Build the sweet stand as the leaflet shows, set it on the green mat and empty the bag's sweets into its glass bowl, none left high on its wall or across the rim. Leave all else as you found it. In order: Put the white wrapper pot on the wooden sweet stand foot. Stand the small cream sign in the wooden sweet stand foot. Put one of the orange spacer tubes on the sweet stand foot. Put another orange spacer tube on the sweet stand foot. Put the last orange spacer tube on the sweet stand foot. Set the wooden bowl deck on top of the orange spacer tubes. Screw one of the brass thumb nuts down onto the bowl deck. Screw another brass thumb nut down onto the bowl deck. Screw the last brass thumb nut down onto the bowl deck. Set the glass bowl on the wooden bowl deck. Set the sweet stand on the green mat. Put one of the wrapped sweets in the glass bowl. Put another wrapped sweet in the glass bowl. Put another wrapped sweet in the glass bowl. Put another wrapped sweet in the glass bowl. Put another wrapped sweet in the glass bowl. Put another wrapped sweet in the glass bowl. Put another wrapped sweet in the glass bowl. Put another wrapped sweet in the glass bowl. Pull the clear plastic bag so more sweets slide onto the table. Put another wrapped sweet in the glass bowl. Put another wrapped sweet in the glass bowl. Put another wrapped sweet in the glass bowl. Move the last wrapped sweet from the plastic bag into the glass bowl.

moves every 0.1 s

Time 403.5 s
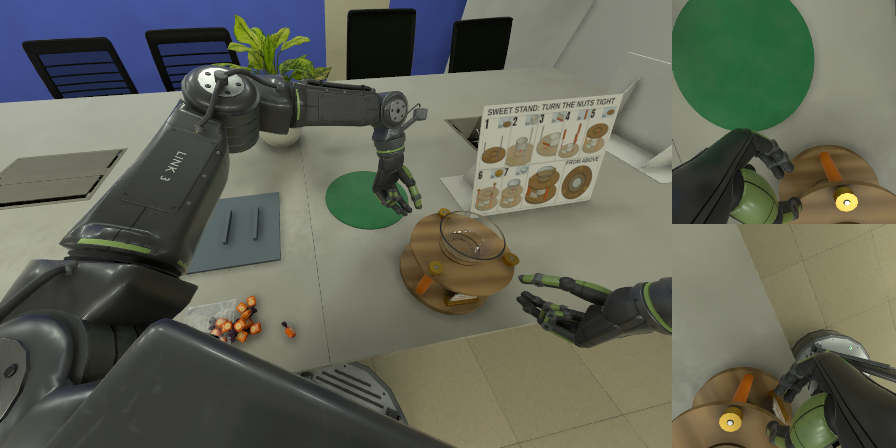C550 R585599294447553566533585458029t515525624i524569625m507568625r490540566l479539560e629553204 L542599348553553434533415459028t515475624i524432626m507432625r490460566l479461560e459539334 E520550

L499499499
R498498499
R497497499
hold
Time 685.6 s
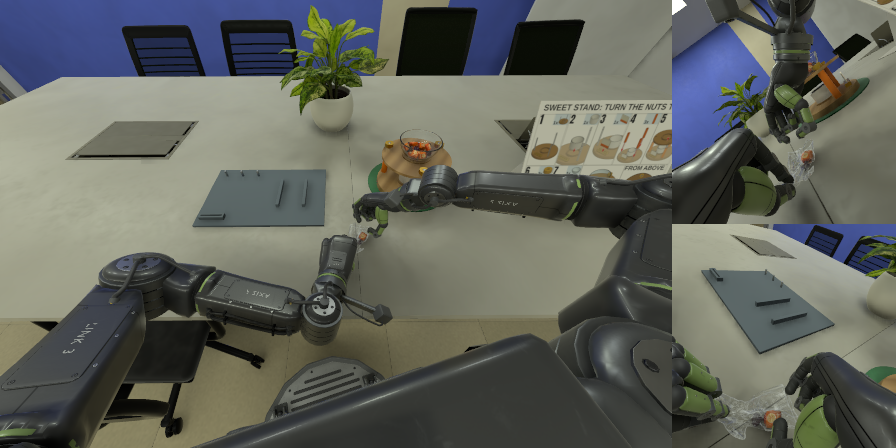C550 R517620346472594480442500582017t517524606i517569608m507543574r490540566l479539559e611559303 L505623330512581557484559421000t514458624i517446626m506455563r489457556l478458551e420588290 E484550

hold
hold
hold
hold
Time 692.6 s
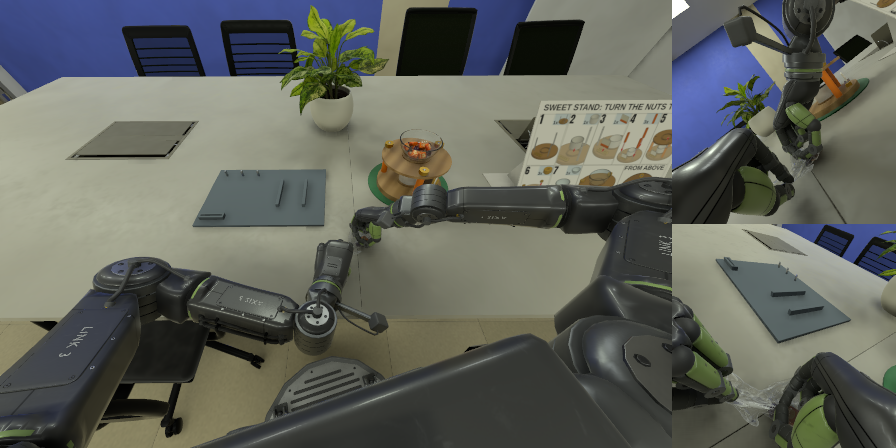C550 R514628341475595481439500579000t521539607i520549607m507545563r489543556l478542551e609562305 L503623327512581558484559421000t513458624i517446626m506455563r489457556l478458551e418589289 E484550

R500501498500500500500 L500499500
R499501497t497506497
hold
hold
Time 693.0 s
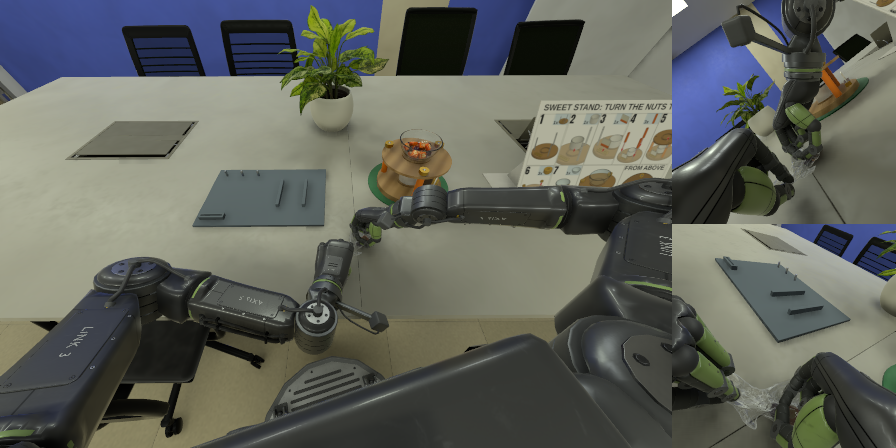C550 R514628341475595481439500579000t520540606i519550607m507545563r489543556l478542551e609562304 L503623327512581557484559421000t512458624i517446626m506455563r489457556l478458551e418590289 E484550

hold
hold
hold
R499499497500501499500t499504498i501497498m500500501r500500501l501500501
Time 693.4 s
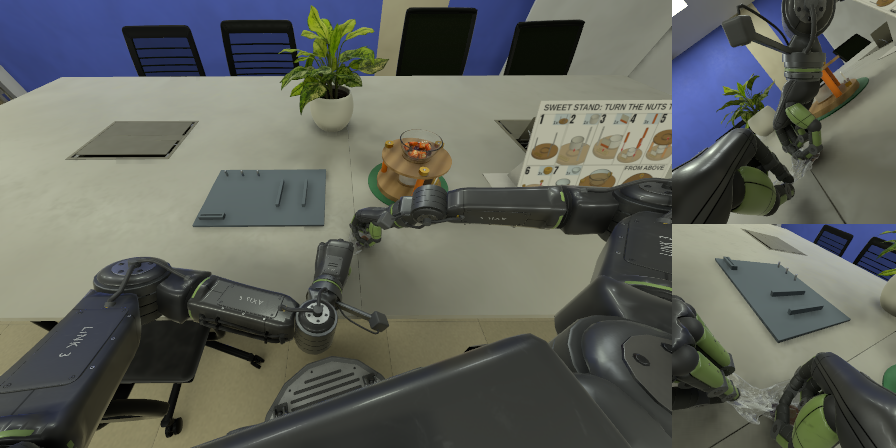C550 R514628341475595481439500579000t519540606i519550607m507545563r489543556l478542551e609562304 L503623327512581557484559421000t512458624i517446626m506455563r489457556l478458551e418590289 E484550

R498497495t499500499i500502500m500499504r500498504l500500502
R496494494501498500500t499495500i499508500m499498509r501496505l501497505
R496490495501496500500t499494500i499510500m499500508r500498508l501497507
R497487495501495499500i498508501m500500506r500499506
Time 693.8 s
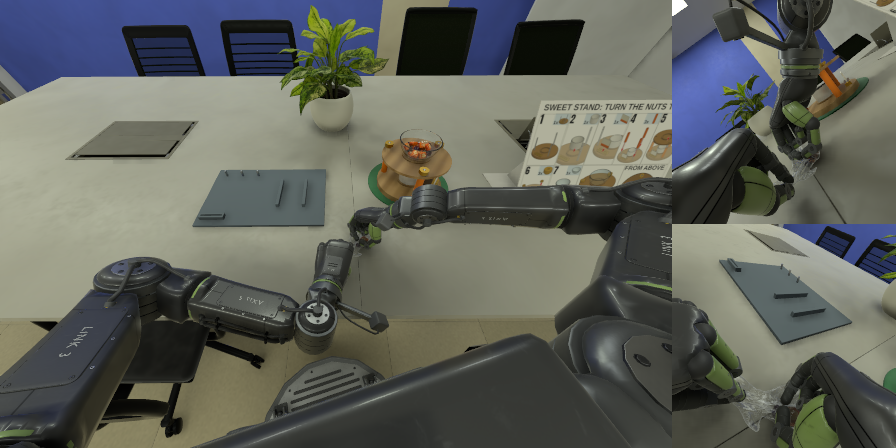C550 R513626339476595481438500578000t518536606i519557607m506543570r490540561l478539555e610561304 L503623327512581557484559420000t512458624i517446626m506455563r489457556l478458551e418589289 E484550

R498488495501494498500i499504501m500500502r500500504
R498492496502494498500m500500502r500500502l500500502
R499497497501495499500m500500502
Rt500499500
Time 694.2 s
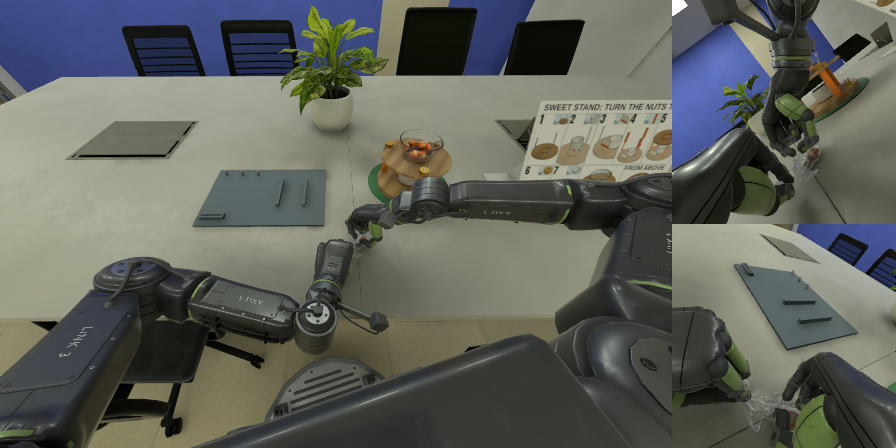C550 R513623338480596481431500573004t518534606i518560608m506544573r490540566l478539559e609560305 L503623327512581557484559420000t512458624i517446626m506455563r489457556l478458551e418589289 E484550

hold
hold
hold
R499500499
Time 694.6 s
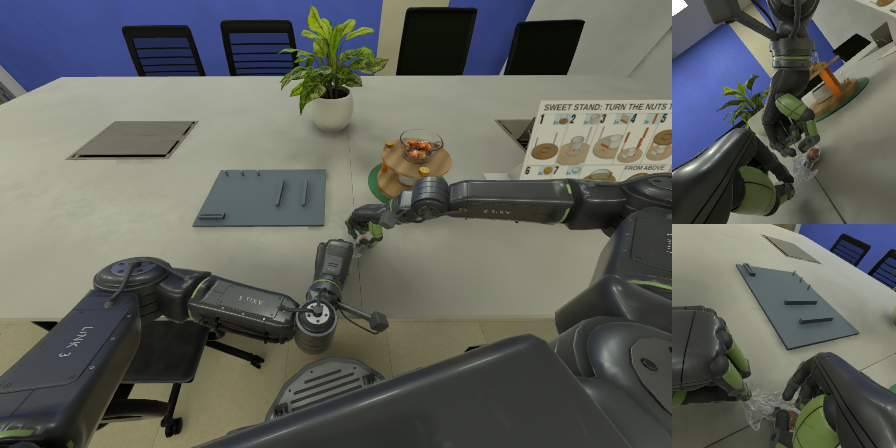C550 R513623338480596481431500572004t518533606i518561608m506544574r490540566l478539560e609560305 L503623327512581557484559420000t512458624i517446626m506455563r489457556l478458551e418589289 E484550

R500502499
R500504499
R501504500
R500504500
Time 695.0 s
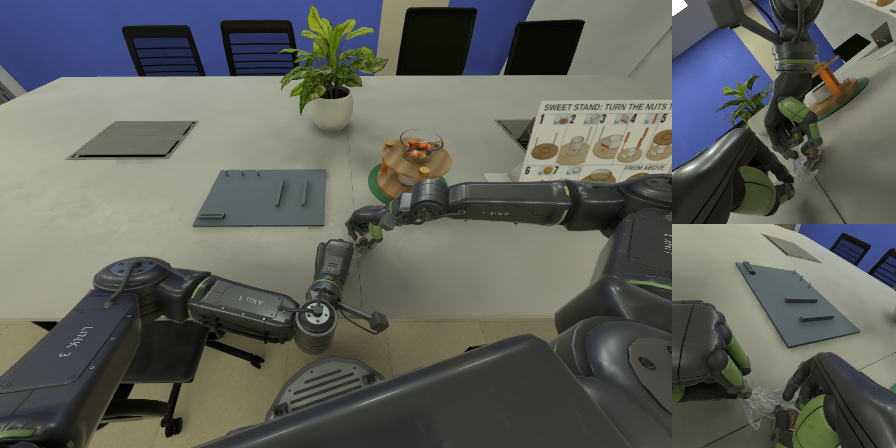C550 R513625338480596481431500572004t518533606i518561608m506544574r490540566l478539560e609560305 L503623327512581557484559420000t512458624i517446626m506455563r489457556l478458551e418589289 E484550

R500504499
R500504499
R500504499
R500504499
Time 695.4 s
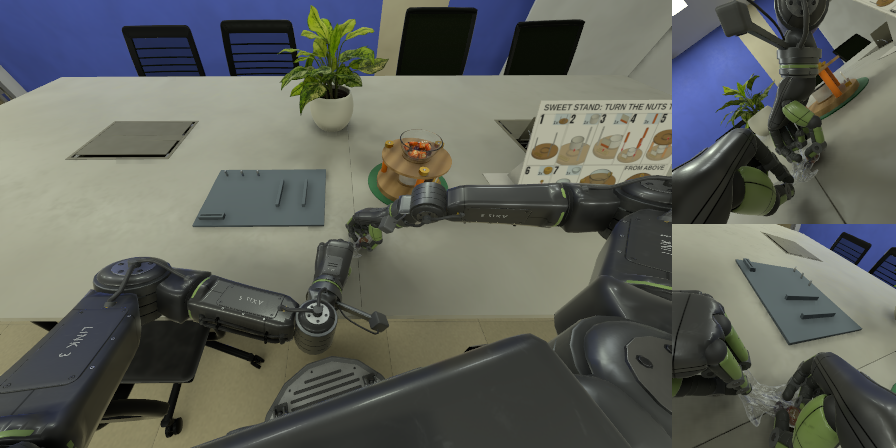C550 R513627338480596481431500572004t518533606i518561608m506544574r490540566l478539560e609561305 L503623327512581557484559420000t512458624i517446626m506455563r489457556l478458551e418589289 E484550

R500504499
R500504499
R499504499
R499503499
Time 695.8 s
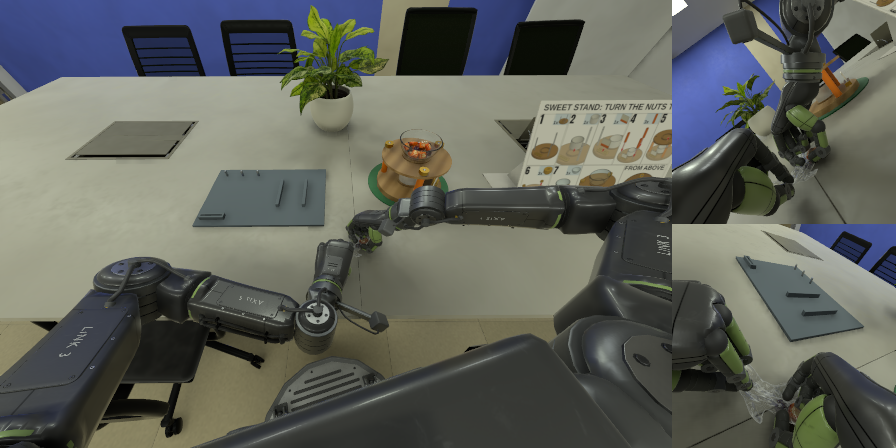C550 R514629338480596481431500572004t518533606i518561608m506544574r490540566l478539560e609562305 L503623327512581557484559421000t512458624i517446626m506455563r489457556l478458551e418589289 E484550

hold
R500499499t500500501
Ri500501500
hold
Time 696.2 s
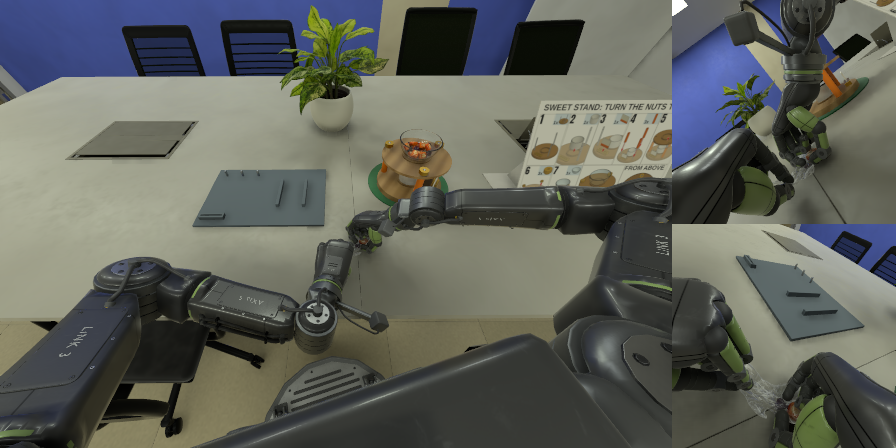C550 R514629338480596481431500572005t518533607i518561608m506544574r490540566l478539560e609562305 L503623327512581557484559420000t512458624i517446626m506455563r489457556l478458551e418589289 E484550

hold
hold
hold
R500498500
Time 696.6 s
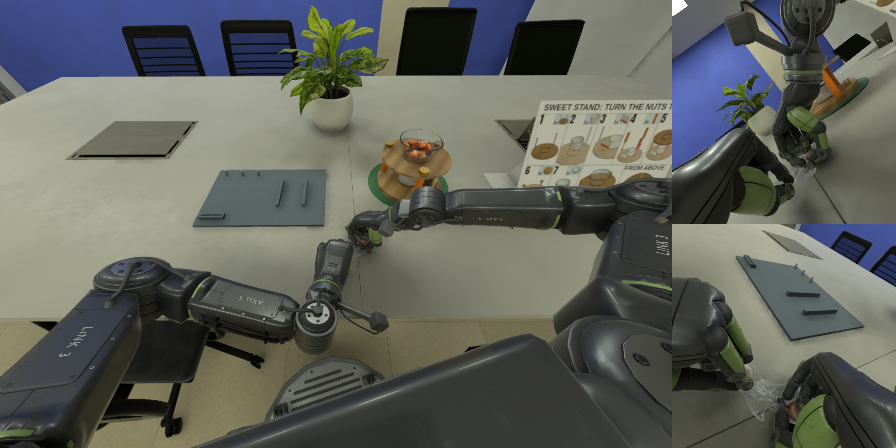C550 R514629338480596481431500572005t518533607i518561608m506544574r490540566l478539560e609562305 L503623327512581557484559420000t512458624i517446626m506455563r489457556l478458551e418589289 E484550

R501498501 L499499498
R502498503501501500500 L498499498
R503498503501502499500 L498499498
R504498504500503499500t500500499i500499500 L498499497
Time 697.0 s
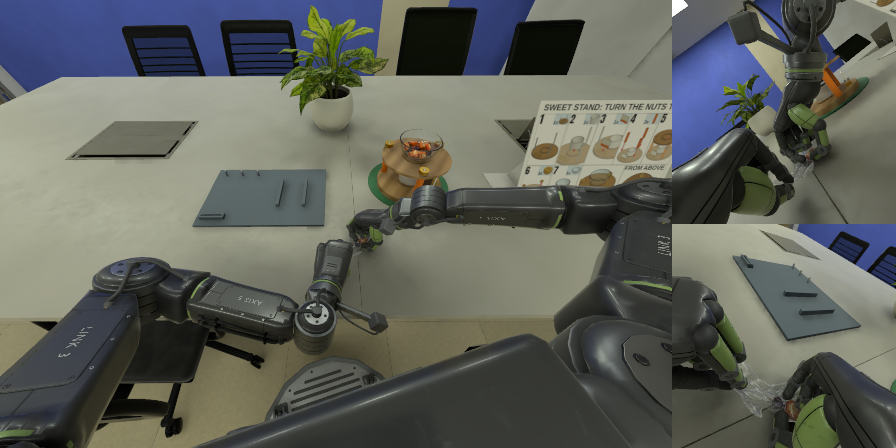C550 R514629339480596482432500573005t518533607i518562608m506544574r490540566l478539560e609562305 L503623327512581557484559421000t512458624i517446626m506455563r489457556l478458551e418590289 E484550

R504499504 L498499497
R505500505500502500500t499501499 L498499497
R505500505500502500500t498502499 L497499497
R499499498500500500500t497502499 L499499499
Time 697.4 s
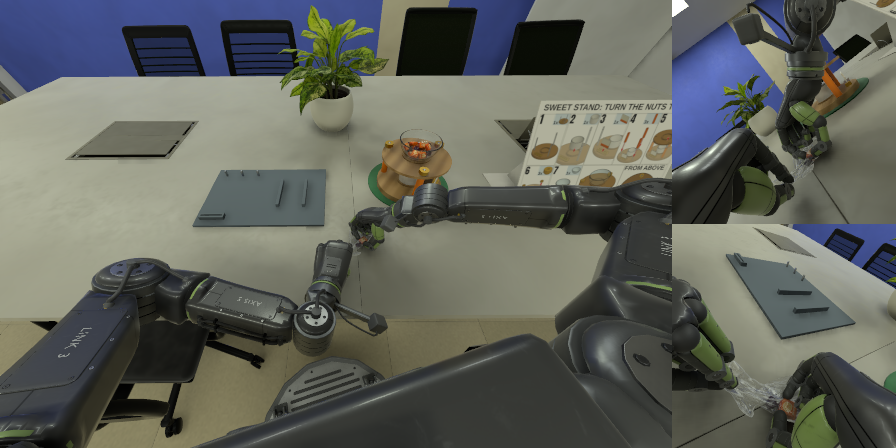C550 R516629341479596482434500575007t520531607i518562608m506544574r490540566l478539560e610562304 L503623326512581557484559421000t512458624i517446626m506455563r489457556l478458551e417590289 E484550

Rt496503499
L500498499
Rt498503499
Ri500497499
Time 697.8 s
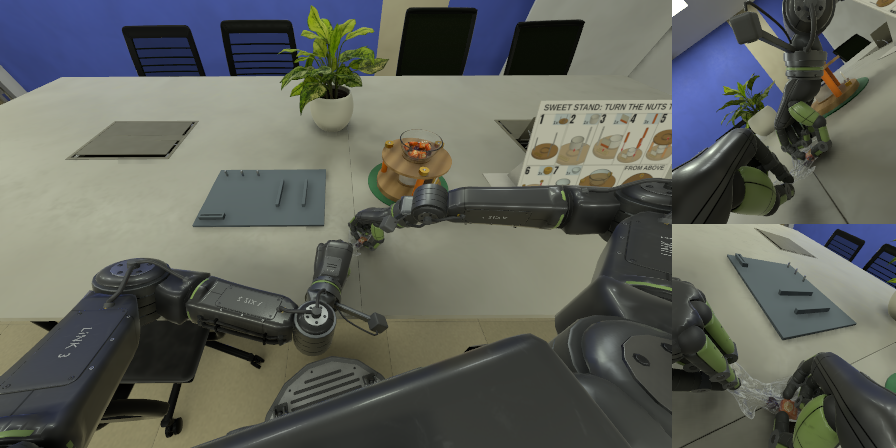C550 R515628340479596482434500575006t517532607i518562608m506544574r490540566l478539560e610562304 L503623326512581557484559421000t512458624i517446626m506455563r489457556l478458551e418590289 E484550

Rt499504498
Rt500502499
Rt501504498i501496498m500500498r500500499l501500499
Rt501505498i501495498m500500497r500500497l501500497
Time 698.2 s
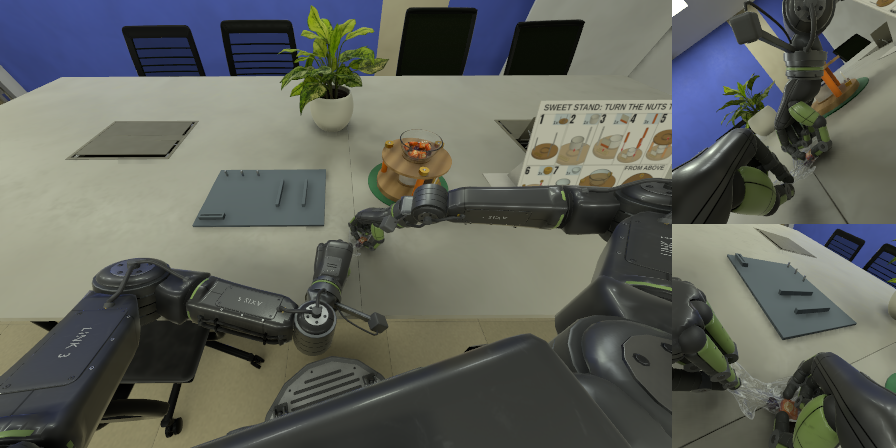C550 R515628340480596482434500575006t517532607i518562608m506544574r490540566l478539559e610562304 L503623326512581557484559421000t512458624i517446626m506455563r489457556l478458551e418590289 E484550

R499500499m500500497
Ri501495498m500500497r500500497
Rm500500497r500500497l501501497
Rm500500497
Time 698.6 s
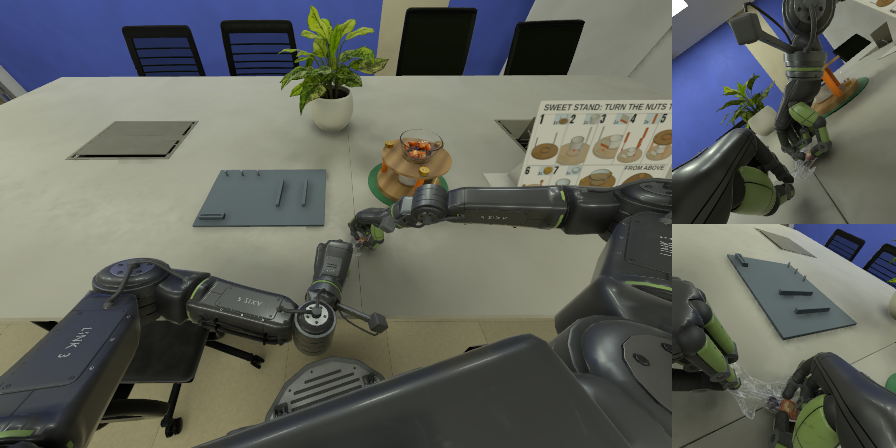C550 R515629340480596482434500575006t518532606i518562608m506544570r490540562l479539557e610562304 L503623326512581557484559421000t512458624i517446626m506455563r489457556l478458551e418590289 E484550

Rm500500497r500500497
Rm500500497r500501497l500500498
Rm500500497l500500498
R500500498500501500500
